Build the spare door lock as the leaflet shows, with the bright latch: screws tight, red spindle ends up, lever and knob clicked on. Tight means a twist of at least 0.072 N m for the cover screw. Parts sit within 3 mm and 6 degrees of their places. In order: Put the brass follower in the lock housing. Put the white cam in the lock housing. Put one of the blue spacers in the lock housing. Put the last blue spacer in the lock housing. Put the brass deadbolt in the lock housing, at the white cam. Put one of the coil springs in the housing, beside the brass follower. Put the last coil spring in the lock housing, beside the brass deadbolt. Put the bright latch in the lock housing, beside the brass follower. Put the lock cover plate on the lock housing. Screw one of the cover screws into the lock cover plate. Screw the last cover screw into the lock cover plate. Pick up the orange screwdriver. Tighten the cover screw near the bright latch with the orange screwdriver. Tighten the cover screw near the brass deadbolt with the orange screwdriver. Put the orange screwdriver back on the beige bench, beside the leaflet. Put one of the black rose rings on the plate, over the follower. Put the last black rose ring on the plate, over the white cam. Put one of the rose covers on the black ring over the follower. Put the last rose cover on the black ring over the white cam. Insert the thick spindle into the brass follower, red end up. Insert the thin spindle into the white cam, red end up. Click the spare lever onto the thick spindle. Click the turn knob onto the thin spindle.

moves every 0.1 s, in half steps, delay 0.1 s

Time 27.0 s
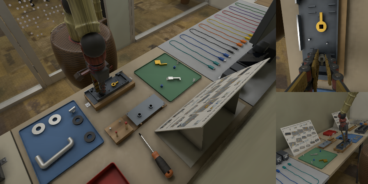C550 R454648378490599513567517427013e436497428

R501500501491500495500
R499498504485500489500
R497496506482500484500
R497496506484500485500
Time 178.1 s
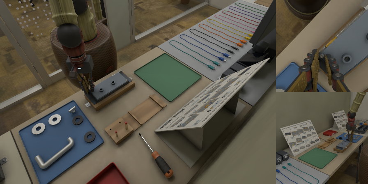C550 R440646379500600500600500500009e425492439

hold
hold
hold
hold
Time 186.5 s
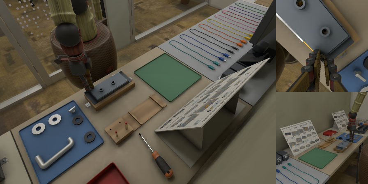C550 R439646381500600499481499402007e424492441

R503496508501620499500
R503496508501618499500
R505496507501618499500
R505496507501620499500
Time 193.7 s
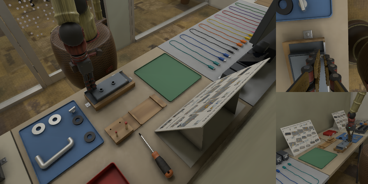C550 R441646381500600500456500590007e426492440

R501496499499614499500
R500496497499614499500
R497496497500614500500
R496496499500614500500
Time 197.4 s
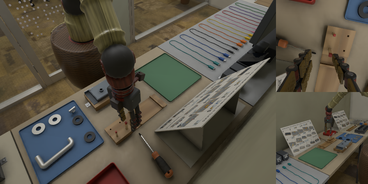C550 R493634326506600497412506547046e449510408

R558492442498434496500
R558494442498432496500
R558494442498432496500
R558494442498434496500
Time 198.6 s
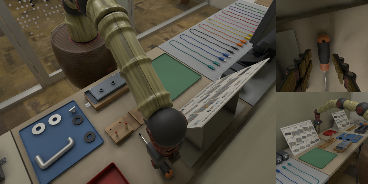C550 R520647298509599506417511445046e465549383

R499502504
hold
hold
hold
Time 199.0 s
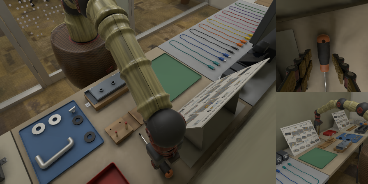C550 R520647298509599506417511445046e465549383

hold
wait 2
R496514507
R492532512500498500500
R492538512500496500500
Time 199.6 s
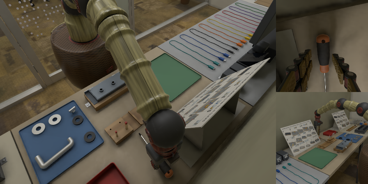C550 R519651299509599506417511445046e465550383

R496528504
R499514504
hold
R500494503
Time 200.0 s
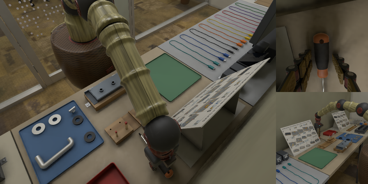C550 R519656299509599506418511444046e465551383

R500494503499500501476
hold
hold
R497496503
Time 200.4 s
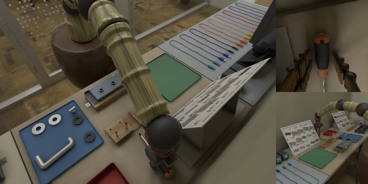C550 R519656299509599505418510444046e465552383

hold
hold
hold
hold
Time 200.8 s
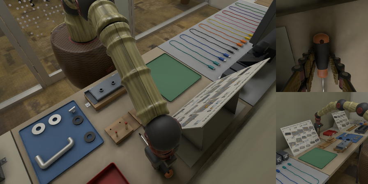C550 R519656299509599505418510444032e465551383

hold
hold
hold
hold
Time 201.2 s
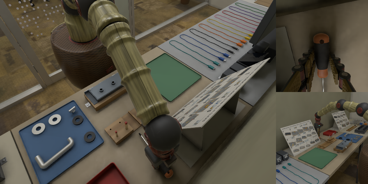C550 R519656299509599505418510444031e465551383

R500472503
R500442503
R500408503
R493394510
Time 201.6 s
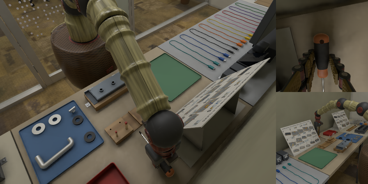C550 R519646299509599505418510444031e465546385

R477394528
R456410552
R437440575501502499500
R428468591
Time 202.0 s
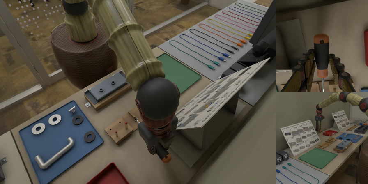C550 R511628308510599504418510444031e458526394

R440494605501512501500
R460502615503522503500
R487508624503534503500
R507510626503544503500
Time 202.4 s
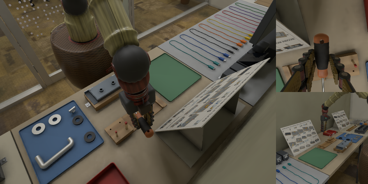C550 R502629331510599503410511457031e451509411

R524512625503550500500
R534512620503552500500
R542512617503556500500
R546514615503558500500
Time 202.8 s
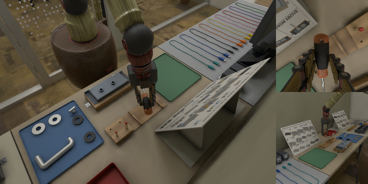C550 R509632357511599499401511495031e452501426

R549514615503558500500
R549514615503556500500
R548512614501556499500
R545514614501556499500
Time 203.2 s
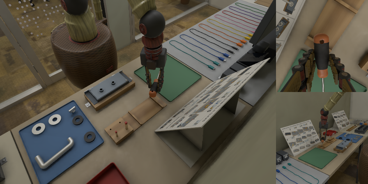C550 R519636381509599495407511536031e455497438

R545518611501556499500
R544524603501554499500
R536540585503544497500
R525554564503534497500
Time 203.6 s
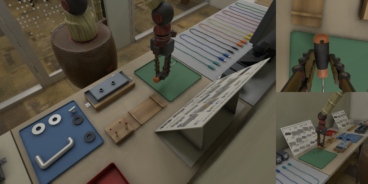C550 R529642403508599492427511568031e461498447

R512556538501520499500
R503548514501508499500
R499530501
R497518500
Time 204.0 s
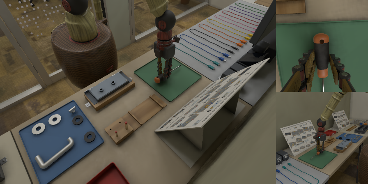C550 R531653408507599492434511574031e467503446

R497506500
hold
hold
hold
hold
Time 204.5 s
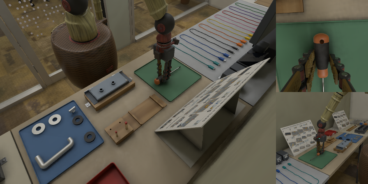C550 R531654408508599492434511574031e468504445

hold
R497496497
R496496496
hold
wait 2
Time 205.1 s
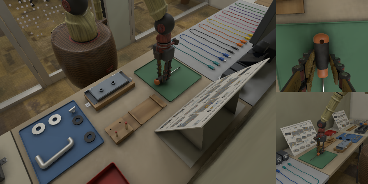C550 R531654407508599492434511574031e468504445

R497498500500502500515
hold
hold
hold
hold
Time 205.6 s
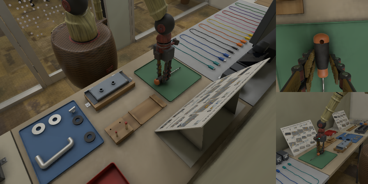C550 R531654407507599492434511575039e468504445

hold
hold
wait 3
R497468500500496500500
R497444500500490500500
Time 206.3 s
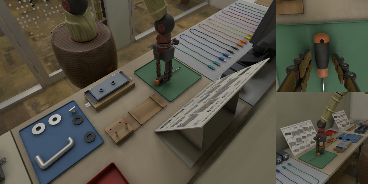C550 R530654407507599492434511574046e467503446

R497448500497470503500
R496472499495446509500
R498486496492434509500
R498492496492432509500
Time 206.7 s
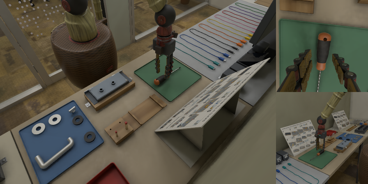C550 R530646407506599491416510553046e464499448

R494494497490432508500
R494494497490432505500
R494494497489432503500
R497494497489432501500
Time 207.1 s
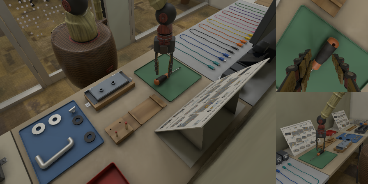C550 R530645407507599487400508505046e463498449

R497494497489432501500
R497494497489432498500
R497494497489432498500
R497494497488432495500
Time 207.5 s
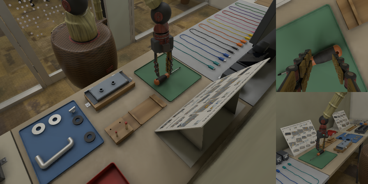C550 R530644406515597484411507455046e460497450

R497494497490436493500
R496494499491440495500
R497494497491444495500
R496496499493446493500
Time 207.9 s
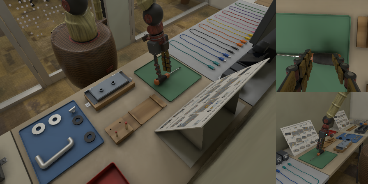C550 R530644406526596486440504420046e456495449

R499496499494446492500
R497494500495440490500
R497494500495436490500
R497492500497434489500
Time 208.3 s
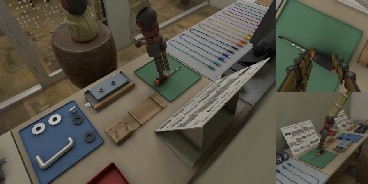C550 R530644406535593495478503402046e450500449

R499494499498432487500
R499494499499430486500
R497494500501430487500
R496496502501432487500
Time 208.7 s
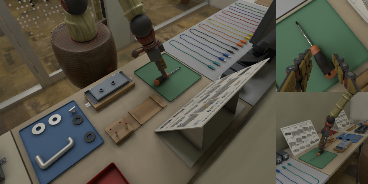C550 R530643405542590513528501404046e447506445

R494502500502438489500
R494510500502452491500
R497518500503468494500
R497516503
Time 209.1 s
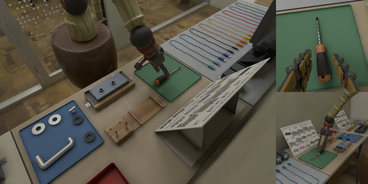C550 R529644405538587531563500423046e451512438

R499508501500496500500
hold
R497498500499500499500
hold
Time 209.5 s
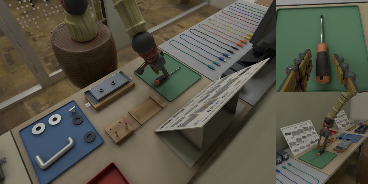C550 R529647406538587533567500425046e452513437

hold
R499498501
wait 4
R499496501
hold
hold
hold
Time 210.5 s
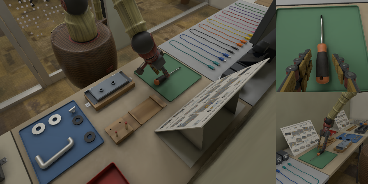C550 R529647406538587533566499425046e452513437

R494514497
R493528493
R494534495
R497526497
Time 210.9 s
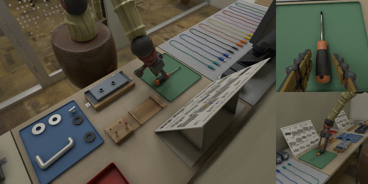C550 R528652405538586533567499425046e453516435

R497514503500500500500
hold
hold
R497498500500500500476
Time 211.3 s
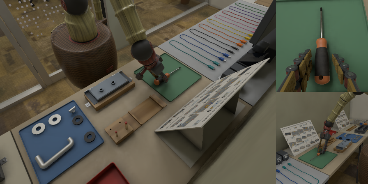C550 R528654405538586533567499425046e454517434

hold
hold
hold
hold
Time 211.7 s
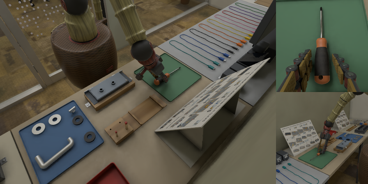C550 R528654405538586533567499425044e454517434

hold
hold
hold
hold
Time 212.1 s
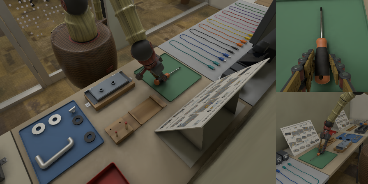C550 R528654405538586533567499425032e454517434

hold
hold
hold
hold
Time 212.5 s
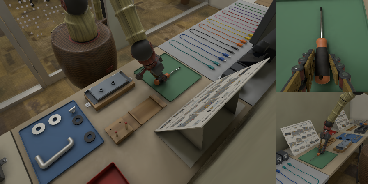C550 R528654405538586533567499425032e454517434

hold
R497470500
R494442500497496503500
R473422500484482515500
R449422499470466530500
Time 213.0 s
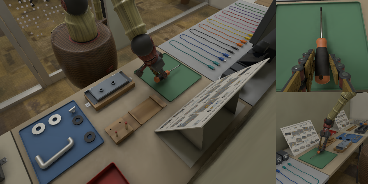C550 R525643405529591529573498431032e451511439

R436430496459458536500
R435440494453456536500
R436444493449454532500
R435442492447454528500
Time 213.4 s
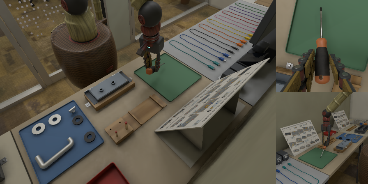C550 R513632404504600504589498455032e444500453

R433442493446454524500
R435444492444456519500
R437444491444456514500
R439444490445456510500
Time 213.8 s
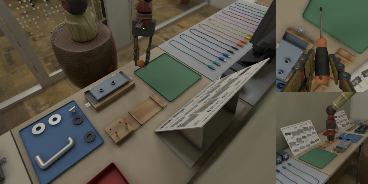C550 R500621402496593464599499486032e428495468

R437444491444456505500
R439444493443456500500
R443446494446458494500e365532558
R447452495451462491500e379530552
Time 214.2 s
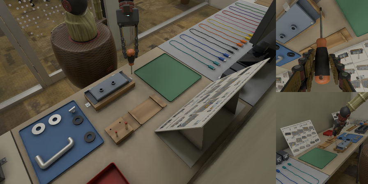C550 R487610401513571431598499519032e401499482

R460470496461470492500e408532541
R474486498474480493500
R487498499487490496500
R496500499
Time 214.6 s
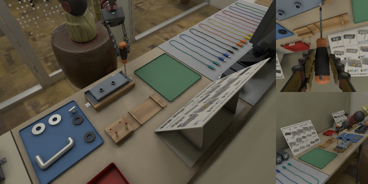C550 R481606400529555422594500535032e386506489

R499504499
hold
hold
hold
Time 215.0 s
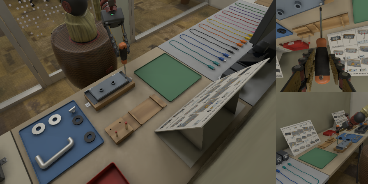C550 R481607400529555422594500535032e386506489

R499506501
R500514503
R500516500
R499512499
R497506500
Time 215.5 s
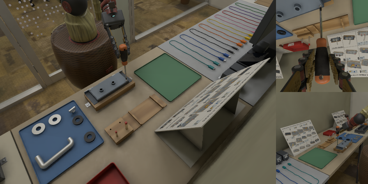C550 R482610400529555421594500534032e388507488

hold
hold
hold
R500504500501516499500
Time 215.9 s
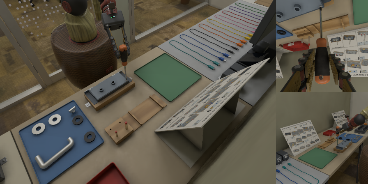C550 R481610401529554421594500534032e387507488

R503502500500534500500
R507502498500550500500
R508502497500560500500
R508502500499566499500
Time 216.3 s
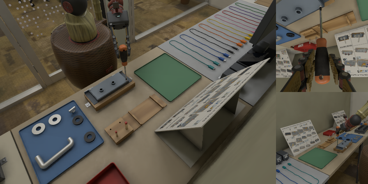C550 R483610401507555416600500508032e406503478

R507502498499568499500
R506502497500570497500
R503502497500570497500
R501502496498570496500
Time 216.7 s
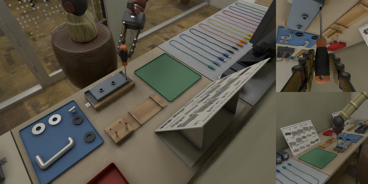C550 R485610400464554424591500458032e436505470

R503502494500570497500
R501502493500570497500
R501500493499570499500
R500500492499570499500
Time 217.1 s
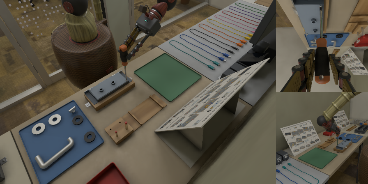C550 R487611399432555451558500418032e457511459

R498500490499570499500
R497500492499568499500
R495500493499562499500
R494500495497548500500
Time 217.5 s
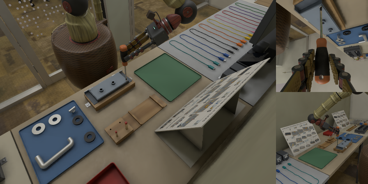C550 R488611397417555490512500401032e467518446

R494500497497534500500
R494500500497518500500
hold
hold
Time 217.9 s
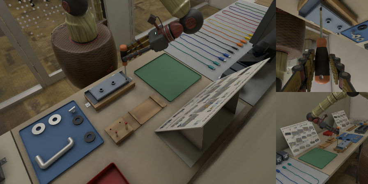C550 R487611397417555505493499400032e468519442

R494498500500494500500
R496494502503484500500
R496490502501486501500
R496486502
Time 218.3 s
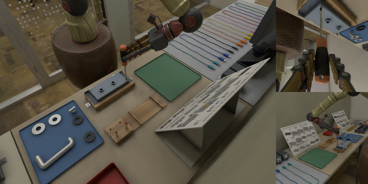C550 R487610397417555500500500400032e467518444

R497486500
R497486500
R497488500
hold
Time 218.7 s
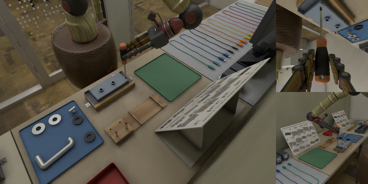C550 R487608397416555499501500400032e467517444

hold
hold
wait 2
R496498499
hold
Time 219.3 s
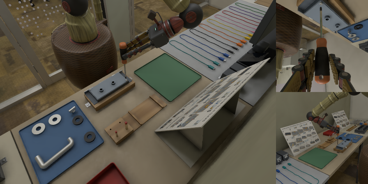C550 R487608397416555499501500400032e467517444

hold
hold
R484478496500492500500
R467462492500480500500
R438464484499460499500
